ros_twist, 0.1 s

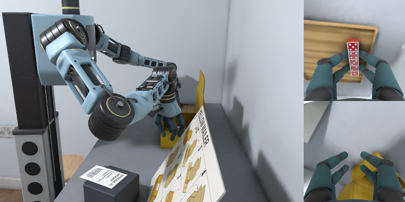R 405 -121 111, 15 10 -98, -57 82 0, 28, tips 19 -22 131, 19 22 131, -19 22 131, -19 -22 131. L 524 529 26, 16 -2 -99, 11 99 0, 16, tips 19 14 131, 19 -18 131, -19 -16 131, -19 17 130. Base. Camera 265 -1012 501, 7 96 -28, 100 -7 0

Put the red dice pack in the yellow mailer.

right_twist: {linear: {x: 0.000, y: 0.000, z: 0.000}, angular: {x: 0.00, y: 0.00, z: 0.00}}
right_gripper: {position: 0.028}
right_thumb: {thumb_x: 0.000, thumb_y: 0.000, thumb_z: 0.000}
right_index: {index_x: 0.000, index_y: 0.000, index_z: 0.000}
right_middle: {middle_x: 0.000, middle_y: 0.000, middle_z: 0.000}
right_ring: {ring_x: 0.000, ring_y: 0.000, ring_z: 0.000}
left_twist: {linear: {x: -0.056, y: 0.003, z: 0.193}, angular: {x: 0.00, y: 0.00, z: 0.00}}
left_gripper: {position: 0.001}
left_thumb: {thumb_x: 0.000, thumb_y: 0.000, thumb_z: 0.000}
left_index: {index_x: 0.000, index_y: 0.000, index_z: 0.000}
left_middle: {middle_x: 0.000, middle_y: 0.000, middle_z: 0.000}
left_ring: {ring_x: 0.000, ring_y: 0.000, ring_z: 0.000}
cmd_vel: {linear: {x: 0.000, y: 0.000}, angular: {z: 0.00}}
